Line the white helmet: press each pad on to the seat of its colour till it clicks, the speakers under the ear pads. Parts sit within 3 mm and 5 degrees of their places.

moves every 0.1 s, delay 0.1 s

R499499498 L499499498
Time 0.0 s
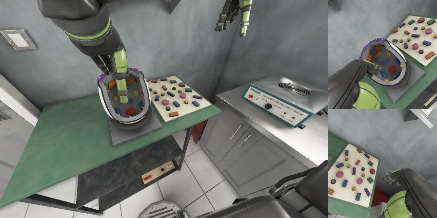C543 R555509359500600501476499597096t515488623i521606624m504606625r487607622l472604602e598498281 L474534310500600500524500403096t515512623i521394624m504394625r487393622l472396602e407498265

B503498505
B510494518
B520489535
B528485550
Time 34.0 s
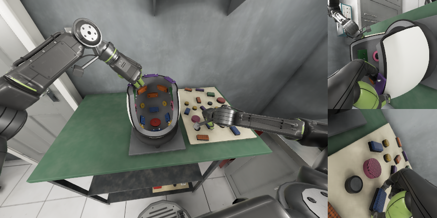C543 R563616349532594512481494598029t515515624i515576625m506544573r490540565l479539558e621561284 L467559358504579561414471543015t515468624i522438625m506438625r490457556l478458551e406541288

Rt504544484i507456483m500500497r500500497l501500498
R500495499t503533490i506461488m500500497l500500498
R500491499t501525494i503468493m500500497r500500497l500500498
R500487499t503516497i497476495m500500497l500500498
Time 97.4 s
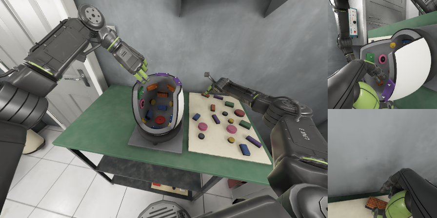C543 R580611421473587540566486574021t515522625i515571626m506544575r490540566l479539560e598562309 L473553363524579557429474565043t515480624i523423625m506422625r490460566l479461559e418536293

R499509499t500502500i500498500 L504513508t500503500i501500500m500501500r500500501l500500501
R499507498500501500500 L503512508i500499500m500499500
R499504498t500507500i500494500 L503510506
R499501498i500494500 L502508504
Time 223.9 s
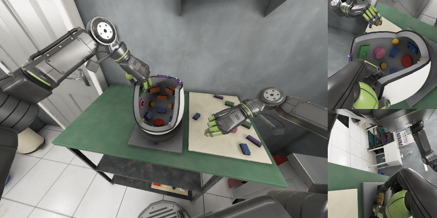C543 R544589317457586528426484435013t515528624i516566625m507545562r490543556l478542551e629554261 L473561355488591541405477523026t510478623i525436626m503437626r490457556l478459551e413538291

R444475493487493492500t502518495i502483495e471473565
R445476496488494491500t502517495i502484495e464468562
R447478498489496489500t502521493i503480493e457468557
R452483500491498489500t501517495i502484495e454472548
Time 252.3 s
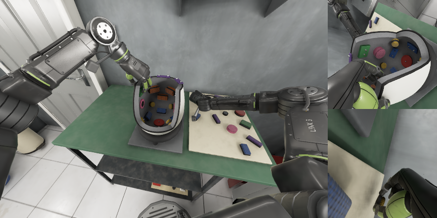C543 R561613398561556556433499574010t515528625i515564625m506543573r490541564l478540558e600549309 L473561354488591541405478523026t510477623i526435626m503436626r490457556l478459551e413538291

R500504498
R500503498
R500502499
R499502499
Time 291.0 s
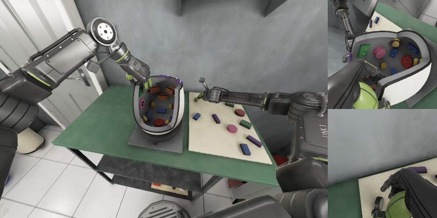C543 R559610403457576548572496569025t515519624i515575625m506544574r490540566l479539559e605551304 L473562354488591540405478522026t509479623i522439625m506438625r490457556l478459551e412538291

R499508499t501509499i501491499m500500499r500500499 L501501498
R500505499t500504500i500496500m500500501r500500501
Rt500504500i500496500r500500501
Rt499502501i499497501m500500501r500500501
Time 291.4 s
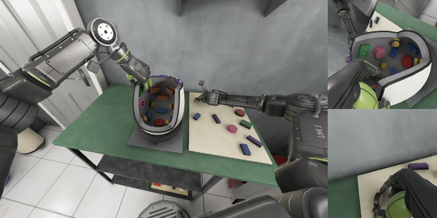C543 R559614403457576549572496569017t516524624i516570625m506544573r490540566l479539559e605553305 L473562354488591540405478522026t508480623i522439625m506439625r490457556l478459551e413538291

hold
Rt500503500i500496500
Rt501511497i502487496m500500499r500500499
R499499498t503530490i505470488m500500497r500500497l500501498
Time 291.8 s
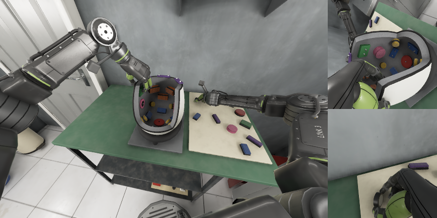C543 R559614403457576549572496569016t515524625i515569626m506544574r490540566l479539559e605553305 L473562354488591540405478522026t508480623i522439625m506439625r490457556l478459551e413538291

Rt505539483i507462481l501500497
R500498499t504538484i504464483m500500497r500500497l501501497
R500495499t506539482i503463481m500500497r500500497l501501498
R500492499t506537484i505465483m500500497r500500497l501501498
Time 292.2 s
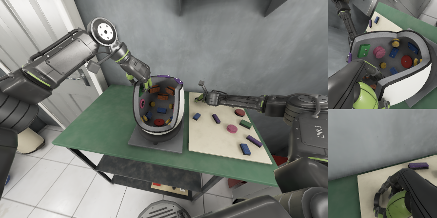C543 R559614403457576549572496569013t514526624i517566625m506544571r490540563l479539557e605553305 L473562354488591540405478522026t508480623i522439625m506439625r490457556l478459551e413538291

R499487499t506532487i504469486m500500497r500500497l500500498 Li498527487m498524485
R499484499t505524492i503477492m500500497r500500497l500500498
R499489499t504516496i502485496m500500497l500500498
Rt502507498i500493498m500500497r500501497l500501498
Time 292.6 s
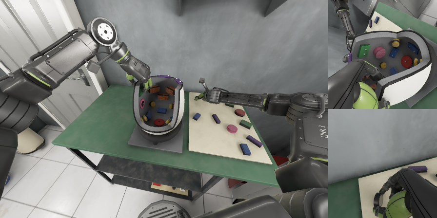C543 R559610403457576549572496569013t515526624i516566625m507544568r490540560l479540554e606551304 L473562354488591540405478522026t508480623i521439625m507439625r490457556l478459551e413538291

R500499499t501503499i501497499m500500497l500501498
Rt500502499i501498499m500501498
R499497498t500506499i501494499m500501501r499502500l500500501
R498488497501500501500t500512497i501488497e500492499
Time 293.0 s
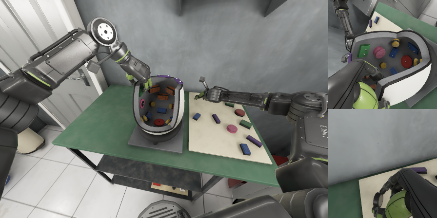C543 R559609403457576549572496569016t516525624i515568625m507544564r490541557l479541552e606551304 L473562354488591540405478522026t508480623i521439625m507439625r490457556l478459551e413538291

R495477496501500502500t501520495i503481495m500500501l500500501e502491498
R488467491502500504500t501523493i503478493m500500499r500501499l500501499e505492495
R482461486503499507500m500500498e506489493
R475457481503498509500t502521494i503480494
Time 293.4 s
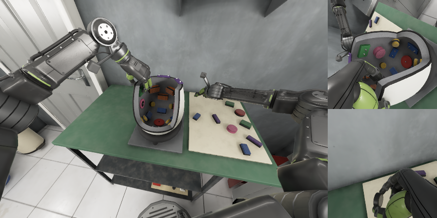C543 R556601401455574550572497569014t516526624i516567625m507544565r490543558l478541553e607548302 L473562354488591540405478522026t508480623i521439625m507439625r490457556l478459551e413538291

R472452478504498510500r500500499
R470450477505497509500t501520494i503481494l500500499 Li499526488m497524486
R470452475504496508500t502522494i503479493
R469452473504496508500t502523493i503477492e502487496
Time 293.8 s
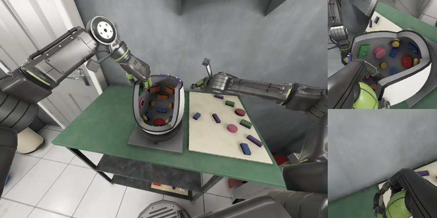C543 R544579392444564553570503572014t516526624i516567625m507545563r490543556l478542551e611543298 L473561354488591540405478522026t508480623i521439625m507439625r490457556l478459551e413538291

R469455472504495508500t503525492i504476491m500501499
R469458473504494507500t502522493i503478492r500501499
R471464473503494505500t502521493i503479493
R474469474502494503500t501513497i501487497
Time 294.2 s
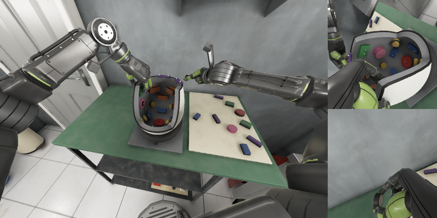C543 R530560381433554552564506577014t516526624i516566625m507545563r490543556l478542551e611539296 L473562354488591540405478522026t508480623i521439625m508439625r490457556l478459551e413538291

R476474475501494502500t501511497i501489497
R473477473500494501500i501489497e493486504
R470479469499493500500t501510497i501489497e491483505
R468483464497491499500t501510498e490483505
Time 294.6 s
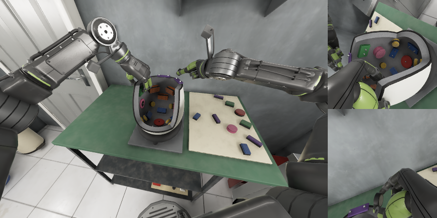C543 R518548369427550546557506582015t515526624i515567625m507546562r490543555l478542551e609534298 L473562354488591540405478522026t508480623i521439625m508439625r490457556l478459551e413538291

R467487461495490498500t501513497i502487497
R466493460493490496500t501515496i502485496
R466499461492490496500i502487496
R470505465491492497500t501514497
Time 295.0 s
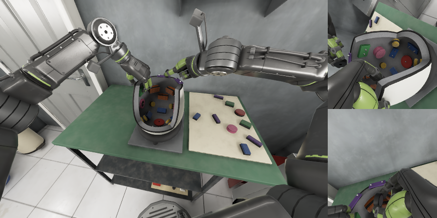C543 R504544352424556532545511589015t515526624i515567625m507545562r490543555l478542551e603527301 L473562354488591540405478522026t508480623i521439625m508439625r490457556l478459551e413538291

R475512470490494497500t501516496i503484496e482488509
R478519474489496497500t501515496i502486496e481491510
R478524479490497498500e479495512
R478529487493498498500
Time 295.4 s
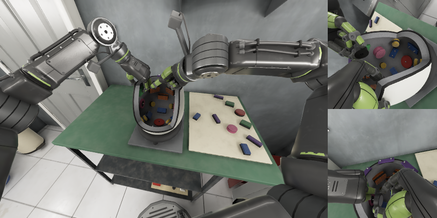C543 R492549338424563516537522590015t515526624i515567625m507545562r490543555l478542551e595521305 L473562354488591540405478522026t508480623i521439625m508439625r490457556l478459551e413538291

R480533493496498497500t501514497i502487497
R482534503503497497500
R485533512511496497500
R489532518517495496500i503486496e484515513
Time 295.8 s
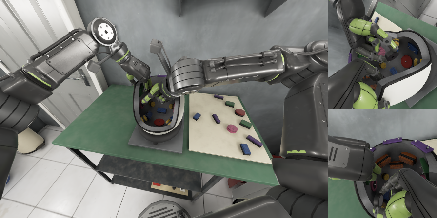C543 R483564336426567510535525590015t515526624i515567625m507545562r490543555l478542551e585523312 L473562354488591540405478522026t508480623i521439625m508439625r490457556l478459551e413538291

R494529521522495495500t501515496i503484495
R498525522525495495500t501516496i503483495
R500521521525495495500t501518494i502482494e496533510
R503516517522496495500t502522493i503479493e499530507
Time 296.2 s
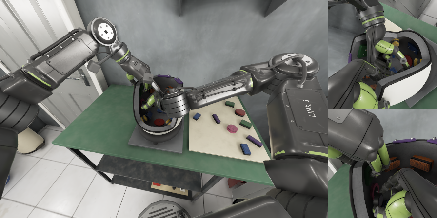C543 R479577345430567525528494596015t515526624i516567625m507545562r490543555l478542551e580531317 L474562354488591540405478522026t508480623i521439625m508439625r490457556l478459551e413538291

R504512513518497496500t502525492i503476492e500521504
R501507508513498497500t503526491i504475491e498515503
R498504505507499498500t502523493i503478492e498512503
R498501502503500500500t501514496i501486496
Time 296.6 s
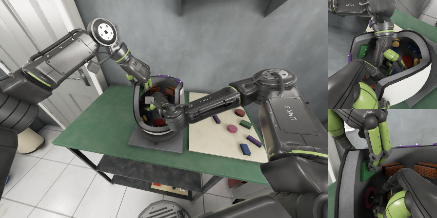C543 R480583352432562539522467592014t515526624i516566625m507545562r490543555l478542551e579541320 L473562354488591540405478522026t508480623i521439625m508439625r490457556l478459551e413538291

Rt501510498i499490497
Rt502510498
Ri501491498
R500498499
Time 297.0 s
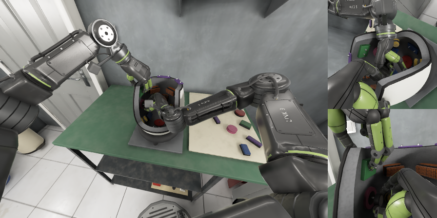C543 R480584353432562541522465591016t515525624i515566625m507545562r490543555l478542551e579544320 L473563354488591540405478522026t508480623i521439625m508439625r490457556l478459551e413538291

hold
R500498499501501500500 Lt512445471i499525488m497525485
R499497500501502501500t501510498
R497497500
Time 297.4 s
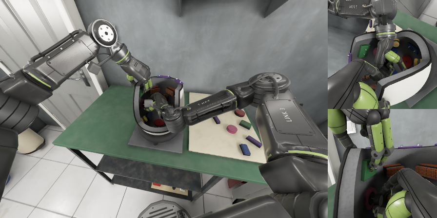C543 R479584353433561541523464590015t515526624i515567625m507545562r490543555l478542551e578544320 L473563354488591540405478522026t508480623i521439625m507439625r490457556l478459551e413538291

R497498500
hold
hold
R500499499t501509498i501492498
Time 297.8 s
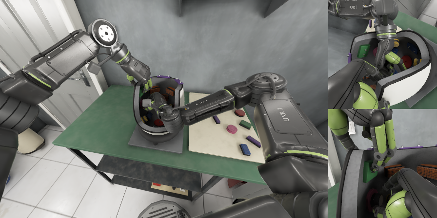C543 R478583354433561542524464590016t515525624i515567625m507545562r490543555l478542551e577544321 L473563354488591540405478523026t508480623i521439625m506439625r490457556l478459551e413538291

hold
hold
Ri501491498
R501499499
R501500499t501510498
R501500499
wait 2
R501498498500500501500
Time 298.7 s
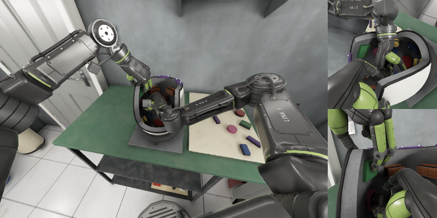C543 R478584354433561542524464590015t515526624i515567625m507545562r490543555l478542551e577545321 L473563354488591540405478523026t508480623i521439625m506439625r490457556l478459551e413538291

R500498498
R500499498500500501500
hold
hold
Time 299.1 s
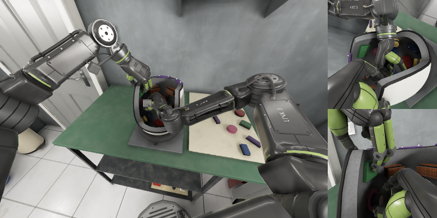C543 R478584354432560542525464590015t515526624i515567625m507545562r490543555l478542551e577545321 L473563354488591540405478523026t508480623i521439625m506439625r490457556l478459551e413538291

hold
R499499499
Re499507500
R499498499
R499499499t500509498e499509500
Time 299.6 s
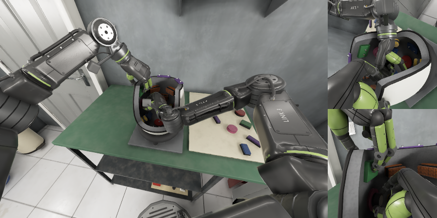C543 R478583354432560542525465590015t515526624i515567625m507545562r490543555l478542551e577545321 L474561354488591541405478523026t508480623i521439625m506439625r490457556l478459551e413538291

hold
hold
hold
hold
